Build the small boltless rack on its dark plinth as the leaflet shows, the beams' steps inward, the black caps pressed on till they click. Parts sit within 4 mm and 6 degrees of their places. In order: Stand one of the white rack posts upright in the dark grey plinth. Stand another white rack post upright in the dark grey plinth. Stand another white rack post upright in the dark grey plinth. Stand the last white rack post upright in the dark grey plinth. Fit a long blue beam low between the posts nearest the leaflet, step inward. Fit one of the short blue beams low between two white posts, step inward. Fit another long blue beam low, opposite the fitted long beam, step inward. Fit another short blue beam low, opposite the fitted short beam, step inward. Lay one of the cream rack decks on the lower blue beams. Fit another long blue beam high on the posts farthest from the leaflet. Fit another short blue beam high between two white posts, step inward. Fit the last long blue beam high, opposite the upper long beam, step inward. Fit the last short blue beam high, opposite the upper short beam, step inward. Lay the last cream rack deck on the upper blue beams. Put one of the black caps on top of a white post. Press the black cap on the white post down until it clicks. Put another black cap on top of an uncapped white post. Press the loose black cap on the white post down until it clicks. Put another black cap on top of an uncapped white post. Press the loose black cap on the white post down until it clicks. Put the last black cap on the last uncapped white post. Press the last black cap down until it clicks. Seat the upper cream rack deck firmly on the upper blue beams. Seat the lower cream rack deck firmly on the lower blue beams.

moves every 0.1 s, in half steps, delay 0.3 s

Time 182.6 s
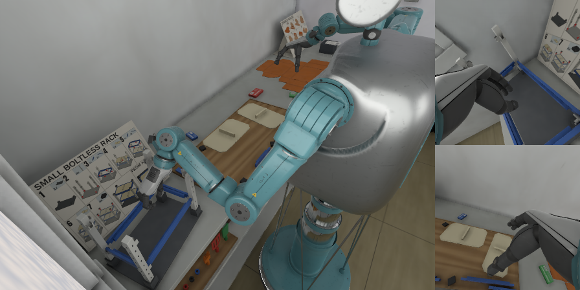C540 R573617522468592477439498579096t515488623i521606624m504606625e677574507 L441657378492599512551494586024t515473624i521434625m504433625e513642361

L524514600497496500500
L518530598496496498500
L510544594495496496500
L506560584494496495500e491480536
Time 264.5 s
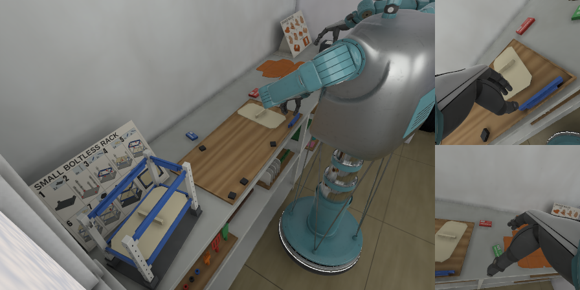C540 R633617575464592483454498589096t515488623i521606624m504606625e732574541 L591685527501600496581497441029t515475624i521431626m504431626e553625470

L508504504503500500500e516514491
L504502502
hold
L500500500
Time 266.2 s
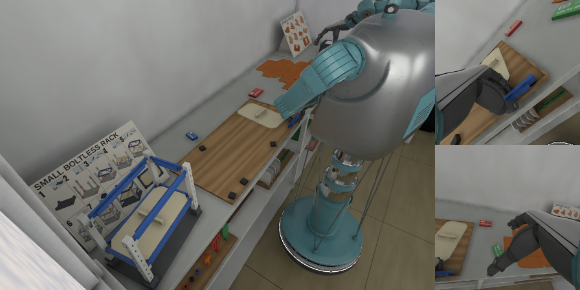C540 R633617574464592483454498589096t515488623i521606624m504606625e732574541 L595699530500600500580500439029t515475624i521431626m504431626e564634465

Lt500491500i500511500m500510500
hold
hold
hold
Lt500497500i501503499m500503499
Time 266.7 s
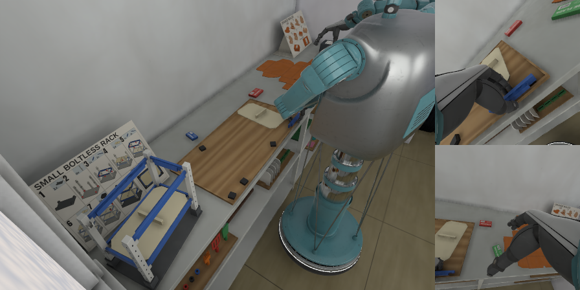C540 R633617574464592483454498589096t515488623i521606624m504606625e732574541 L595699530500600500580500439016t515469625i521438626m504438626e564634465

Lt500495499i501505498m500504499
Lt499493498i501506497m500505498
Lt499491497m500505497
Lt499490497i499506497m501505497
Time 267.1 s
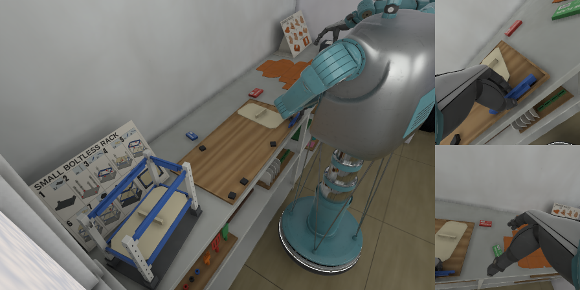C540 R633617575464592483454498589096t515488623i521606624m504606625e732574541 L595699530500600500580500439012t515468625i522441626m504441626e564634465

Lt499488496
hold
hold
L500474500
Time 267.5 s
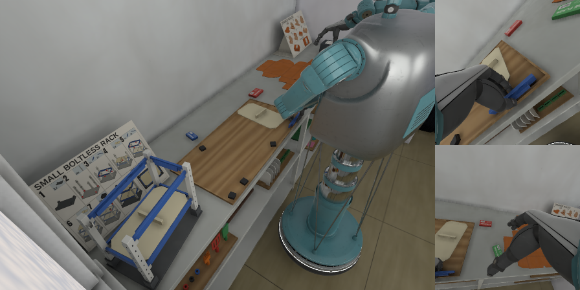C540 R633617575464592483454498589096t515488623i521606624m504606625e732574541 L595699530500600500580500439010t515467625i522442625m504442625e564634465

L494450499
L477444492
L457452481498500501500
L433454471e428488478
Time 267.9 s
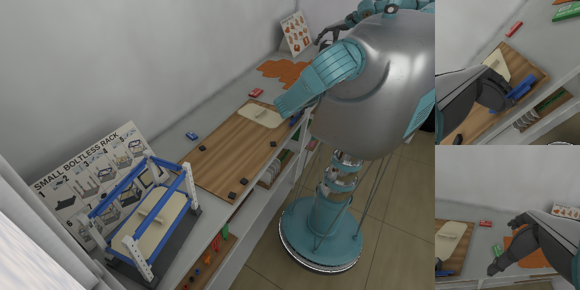C540 R633617575464592483454498589096t515488623i521606624m504606625e732574541 L595694530500600501580500439010t514467624i521442625m505441625e562633465

L419454465e414484468
L409454461e411480458
L407452458e415476452
L405452459e417472448
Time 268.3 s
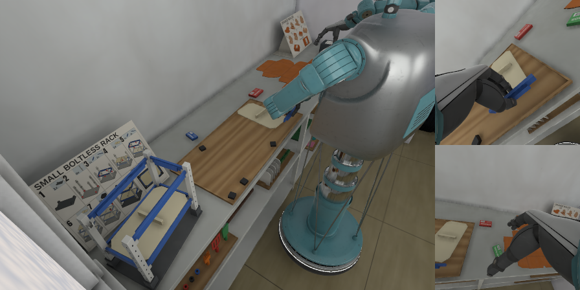C540 R633617575464592483454498589096t515488623i521606624m504606625e732574541 L582684525500600500579500439010t514467624i521442624m505441625e548631460

L407452458e422468445
L406452461e427462442
L406452461e432458438
L407454458e437454435
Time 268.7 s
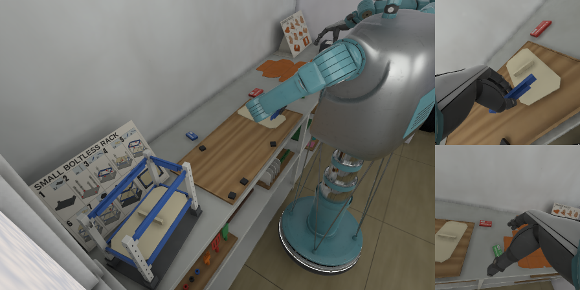C540 R633617574464592483454498589096t515488623i521606624m504606625e732574541 L563674516500600500579500439010t514467624i521442624m505441625e530625449

L407454458e443452430
L412454462e451450431
L417458466e461452434
L432464470e471458445
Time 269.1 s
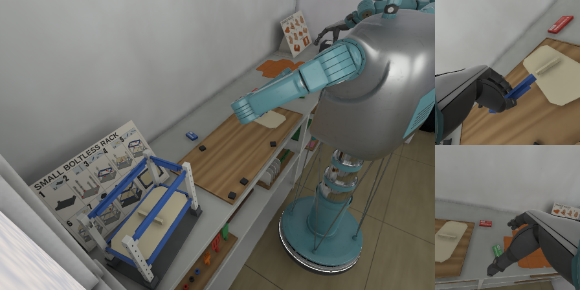C540 R633617575464592483454498589096t515488623i521606624m504606625e732574541 L541663506500600500580500439010t514467624i521442624m505441625e516616435

L448472478e480466458
L472484488
L489496495
hold
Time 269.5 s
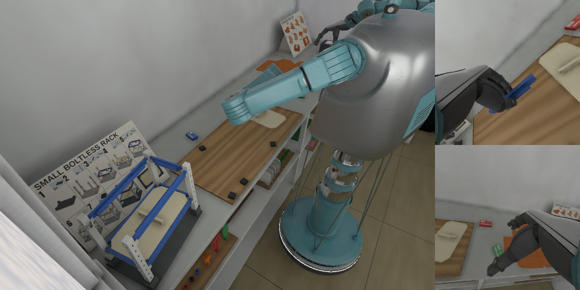C540 R633617574464592483454498589096t515488623i521606624m504606625e732574541 L529656501500600500579500439010t514467624i521442624m505441625e510607423

hold
L500500500
B499503505
B497511519
B495522537
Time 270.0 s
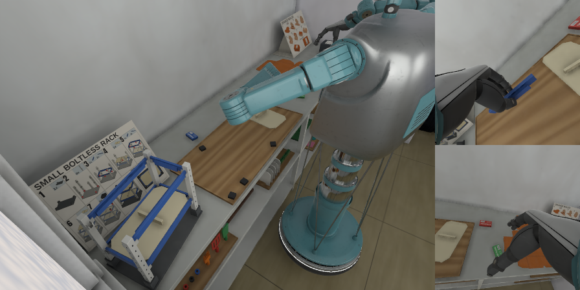C540 R633617575464592483454498589096t515488623i521606624m504606625e732574541 L527656500500600500580500439010t514467624i521442624m505441625e509606422

B493530550
B492533555
B492530551
B494523539
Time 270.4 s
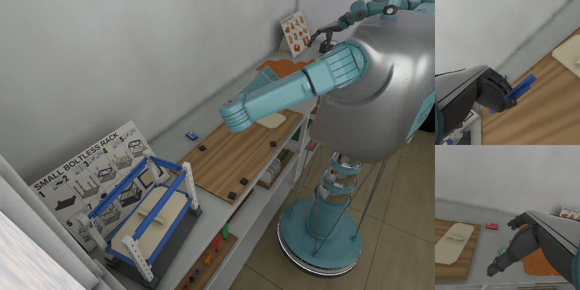C540 R615617568466592479445498584096t515488623i521606624m504606625e717574544 L517656484500600500585500447010t514467624i521442624m505441625e507606404

B497512520
B500506511
B501511521
B500523539
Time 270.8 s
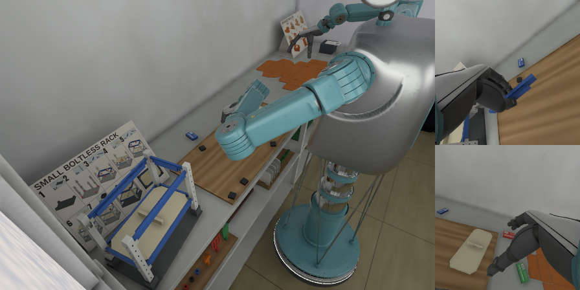C540 R594617555469592476436498577096t515488623i521606624m504606625e699574545 L507656460500600500591500458010t514467624i521442624m505441625e507606380

B499532552
B499535556
B499532551
B500524538
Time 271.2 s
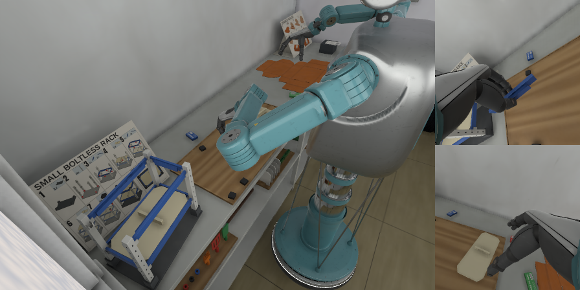C540 R576617546471592472428498569096t515488623i521606624m504606625e681574545 L499656443500600500595500468010t514467624i521442624m505441625e507606363

B500512519
hold
hold
hold
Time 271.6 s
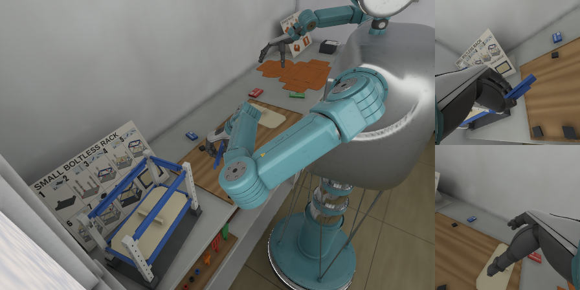C540 R556617531475592470420498561096t515488623i521606624m504606625e660574543 L492656419500600500598500479010t514467624i521442624m505441625e509606341

hold
hold
hold
hold
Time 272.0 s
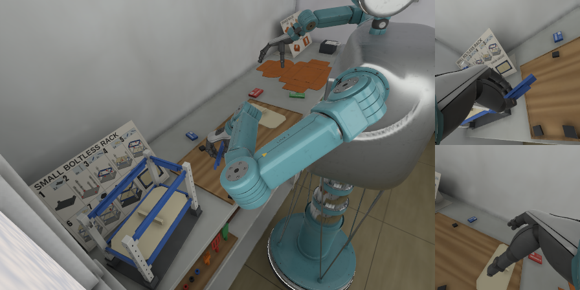C540 R557617532474592469421498561096t515488623i521606624m504606625e661574543 L492656421500600500598500478010t514467624i521442624m505441625e509606342

L493476490499496498500
L482452478495490496500
L471432466494484495500
L464424457494480495500
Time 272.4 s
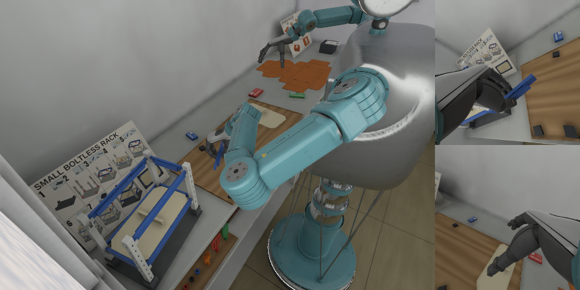C540 R557617532474592469421498561096t515488623i521606624m504606625e661574543 L492654420500600499598500480010t514467624i521442624m505441625e509605341

L454422442494476495500
L447428432494472495500
L441438424492470496500
L437446422492470496500e506458467
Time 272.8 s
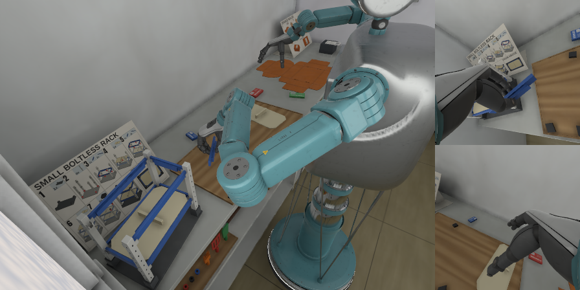C540 R557617532474592469421498561096t515488623i521606624m504606625e661574543 L485639411504600496600495493010t514467624i521442624m505441625e507598338

L435456419493470497500
L433462415494470499500
L430470415494470499500
L427474414496468501500
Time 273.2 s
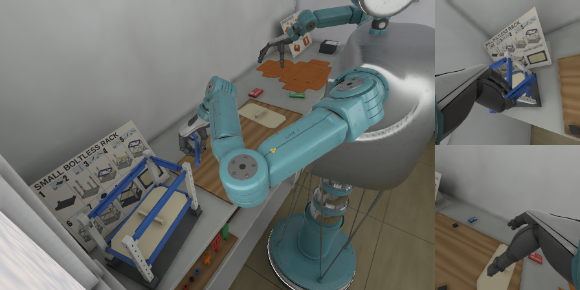C540 R557617532474592469421498561096t515488623i521606624m504606625e661574543 L472627394509599493599492515010t514467624i521442624m505441625e509589331

L427480414497468502500
L427484414497468502500
L424490417498466501500
L422494418500464503500
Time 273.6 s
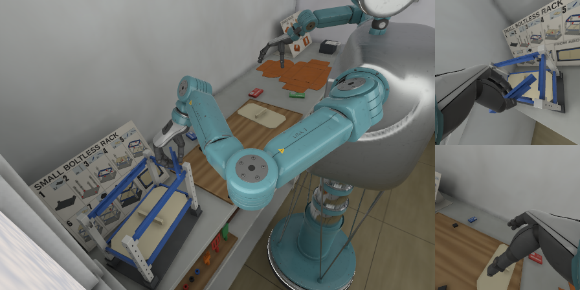C540 R557617532474592469421498561096t515488623i521606624m504606625e661574543 L457622376511599492592493538010t514467624i521442624m505441625e511586326

L422500421499464506500e489492515
L423504422499462506500
L428506429499462506500
L433512437502462506500
